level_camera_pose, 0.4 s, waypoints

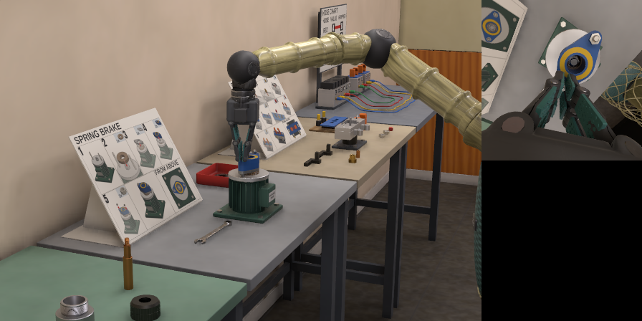R 5 501 2036, -1 100 0, 99 1 -15, 6. Camera 680, 0 25 97, 100 0 0
R501625759499600500599501485006

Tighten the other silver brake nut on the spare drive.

R501625759499600500552500415000
